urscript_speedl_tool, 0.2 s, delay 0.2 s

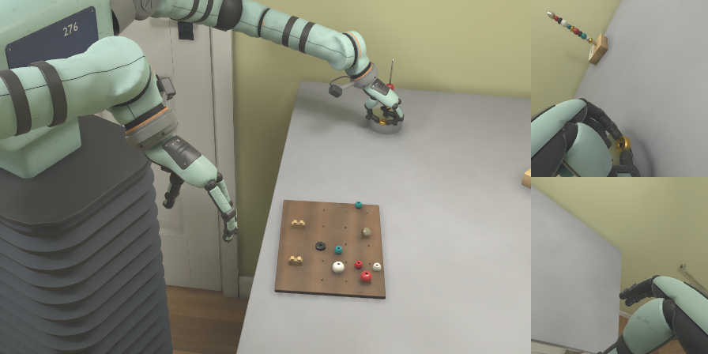R -81 566 681, 0 100 0, 84 0 -55, 81, tips 13 -10 103, 18 89 104, 3 90 105. L 275 850 1355, 7 98 18, -93 0 36, 8, tips 14 -24 91, 15 -53 91, 5 -36 62. Base. Camera 875, 0 60 80, 100 0 0

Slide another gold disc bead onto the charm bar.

speedl(in_tool([0.000, 0.000, 0.000, 0.00, 0.00, 0.00]), a=5) # right
rq_move(0) # right
set_thumb([0.000, 0.000, 0.000]) # right
set_index([0.000, 0.000, 0.000]) # right
set_middle([0.000, 0.000, 0.000]) # right
speedl(in_tool([-0.004, 0.000, 0.006, 0.00, 0.00, 0.00]), a=5) # left
rq_move(255) # left
set_thumb([0.000, 0.000, 0.000]) # left
set_index([0.000, 0.000, 0.000]) # left
set_middle([-0.001, 0.000, -0.012]) # left
set_base([0.000, 0.000, 0.00])
